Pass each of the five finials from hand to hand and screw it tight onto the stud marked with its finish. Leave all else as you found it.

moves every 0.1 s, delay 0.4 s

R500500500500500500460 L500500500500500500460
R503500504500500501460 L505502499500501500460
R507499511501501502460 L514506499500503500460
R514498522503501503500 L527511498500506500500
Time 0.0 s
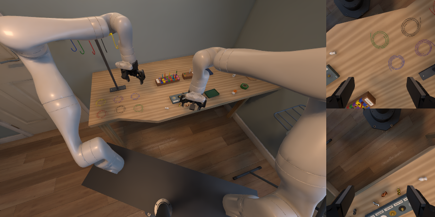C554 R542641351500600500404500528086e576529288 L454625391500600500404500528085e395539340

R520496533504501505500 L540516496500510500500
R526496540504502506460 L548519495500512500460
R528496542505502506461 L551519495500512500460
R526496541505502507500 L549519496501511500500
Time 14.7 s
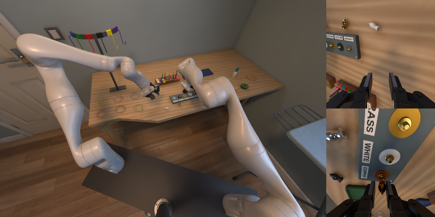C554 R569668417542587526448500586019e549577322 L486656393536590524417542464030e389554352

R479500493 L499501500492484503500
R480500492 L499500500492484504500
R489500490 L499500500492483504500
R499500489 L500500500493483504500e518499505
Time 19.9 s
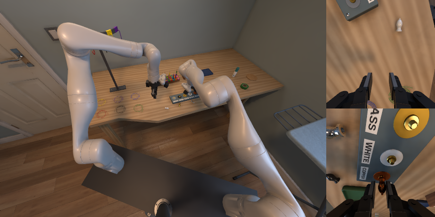C554 R570669418541587529443499582019e550575321 L485657392500600500489500401030e420548358

R483499489501491501500
R493499488500491501500
R502499490500491501500
R511499498500492500500
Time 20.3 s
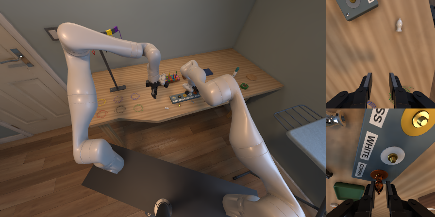C554 R568670418538587533433501574019e549570319 L485657392500600500489500401030e420548358

R513500507500492500500
R514500511500492500500
R513500513500492499500
R505500512500493499500
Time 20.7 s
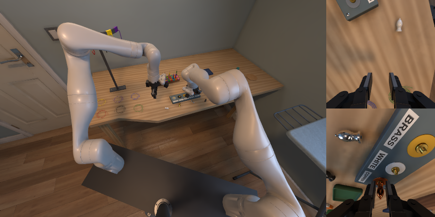C554 R566670414532587538424500565018e550563315 L485657392500600500489500401030e420548358

R495500509500493499500
R489501500500492500500
R490500491500492500500
R494499491
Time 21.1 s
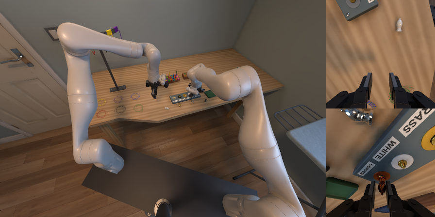C554 R569669418526587542416499554019e557561316 L485657392500600500489500401030e420548358

R498498494500498500500
R501498498
hold
R501500500500500500482
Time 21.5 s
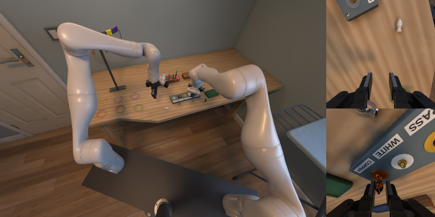C554 R568670418522587544410500544019e560559316 L485657392500600500489500401030e420548358

hold
hold
hold
hold
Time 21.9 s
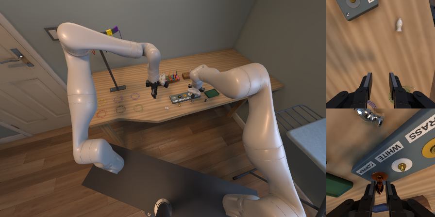C554 R567669417522587545410501543018e560558315 L485657392500600500489500401030e420548358

hold
R499500500500502500500
R499500500500508500500e486508500
R499500500500515500500
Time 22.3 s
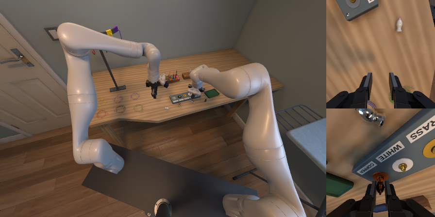C554 R568669417522587545410501543013e560558315 L485657392500600500489500401030e420548358

R499500500500519500500
R500500501501519500500
R500500501501519500500
R500500501500519500500
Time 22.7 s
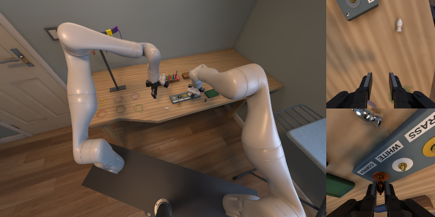C554 R568669417524587543412501548013e558559315 L485657392500600500489500401030e420548358

R500500501500518501500
R501500501501517501500
R501500501501511500500
hold
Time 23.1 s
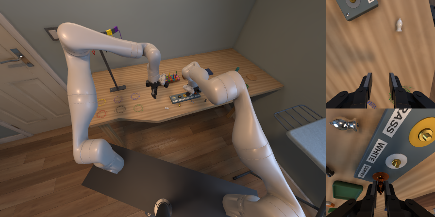C554 R567669417536587534430501571013e550568318 L485657392500600500489500401030e420548358

hold
R501500500500500500517
hold
hold
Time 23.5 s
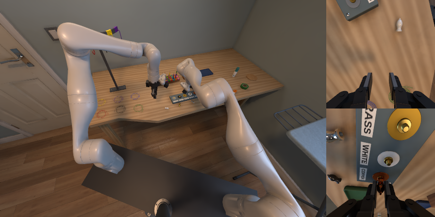C554 R567669417543587525449501586013e548579322 L485657392500600500489500401030e420548358

hold
hold
hold
R499499500
R499493500 L503501498
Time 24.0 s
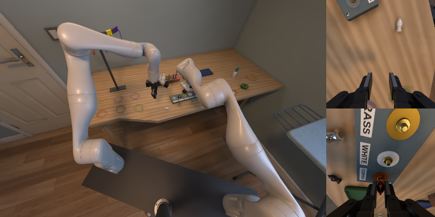C554 R567669417543587525449501586015e548579323 L485657392500600500489500401030e420548358

R499483500500499501500 L507502495
R496469496499497502500 L513503490
R493461491498495504500 L518504486
R487463485496492507500 L523504483e517502503
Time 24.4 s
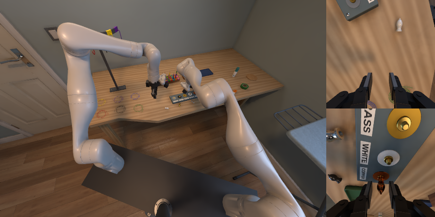C554 R567668417543587525449501586030e548578322 L485657392500600500489500401030e420548358

R484470480495489509500 L526506481
R482473477495487510500 L525511481
R480472478495487511500 L522514483
R482473479496487510500 L513518490
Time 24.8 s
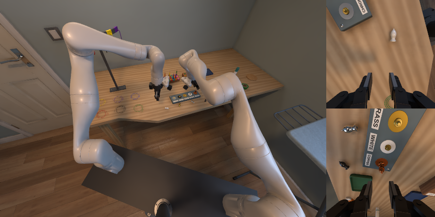C554 R565654414538589526444500583030e550570319 L492658387500600500489500401030e424548358

R484477480497488509500e517474482 L505519496
R488482486498492507500e512482487 L500516500
R493490492498495505500e509491494 L500509500
R497497496 L500504500
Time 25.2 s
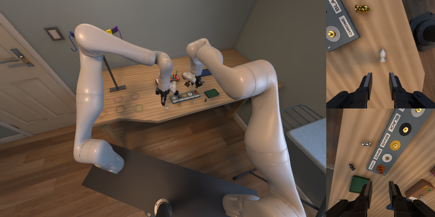C554 R557642404519595525429496570030e558553310 L502663379500600500489500401030e433549360

R500498499
hold
hold
L500504500
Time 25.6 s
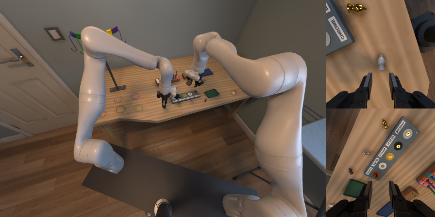C554 R552636399507597524421491561030e564544304 L503669379500600500489500401030e435552362

L501509499499501500500
L501513499
L501513500500501500500
L500511499
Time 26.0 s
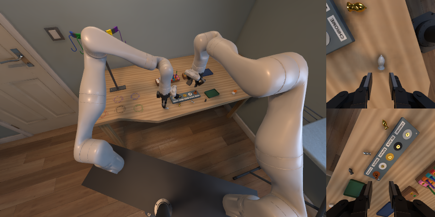C554 R552635399507597524422491561030e564544304 L502669379500600500489500401030e435552362

L500507499
L500502500
L500501500
L500500500500500500470
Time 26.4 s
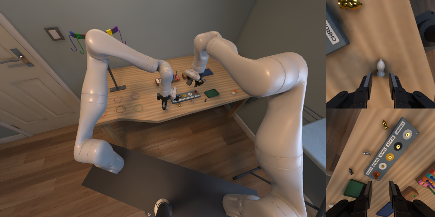C554 R552635399507597523422491561030e564544304 L503675378500600499487499401030e436555364

L500500500
hold
hold
hold
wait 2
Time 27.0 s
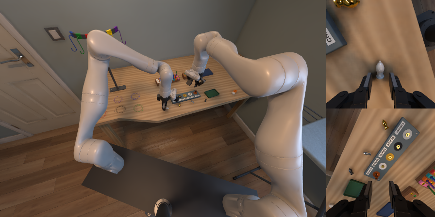C554 R552635399507597523422491561030e564544304 L503676378500600499487499401030e437556364

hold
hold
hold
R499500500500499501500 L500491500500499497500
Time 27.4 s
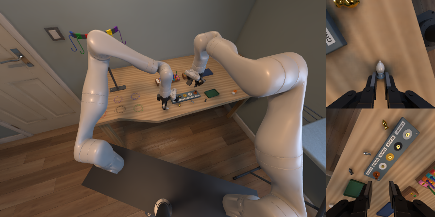C554 R552635399507597523422491561030e564544304 L503676378500600499487499401013e437556364

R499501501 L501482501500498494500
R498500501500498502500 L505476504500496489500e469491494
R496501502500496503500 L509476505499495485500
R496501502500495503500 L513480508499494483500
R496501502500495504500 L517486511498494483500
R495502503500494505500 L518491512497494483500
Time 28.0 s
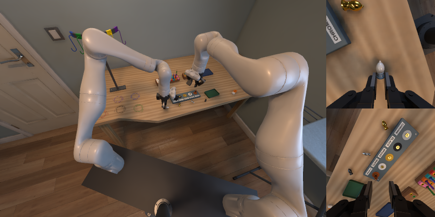C554 R552635399506597523421490561030e565544305 L503672379504600500489500401013e433553363

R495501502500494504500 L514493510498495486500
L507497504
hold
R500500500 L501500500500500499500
